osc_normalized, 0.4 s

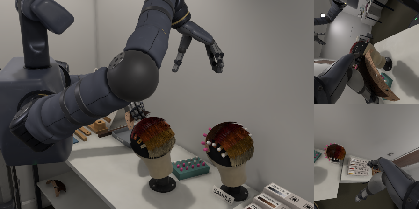R 487 -148 618, 0 0 -100, 100 0 0, 96, tips 15 -12 123, 21 106 124, 4 106 125, -13 107 122, -28 104 102. L 422 392 249, 50 -31 -81, 28 94 -19, 96, tips 15 24 116, 22 -120 116, 4 -117 119, -12 -112 119, -28 -108 100. Base. Camera 189 -1001 849, 20 91 -36, 98 -21 3

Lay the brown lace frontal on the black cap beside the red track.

[0.000, 0.000, 0.000, 0.000, 0.000, 0.000, -1.00, 0.000, 0.000, 0.000, 0.000, 0.000, 0.000, 0.000, 0.000, 0.000, 0.000, 0.000, 0.000, 0.000, 0.000, 0.000, -0.091, -0.245, 0.208, -0.038, -0.315, -0.310, -1.00, 0.000, 0.000, 0.000, 0.000, 0.000, 0.000, 0.000, 0.000, 0.000, 0.000, 0.000, 0.000, 0.000, 0.000, 0.000, 0.000, 0.000, 0.000]
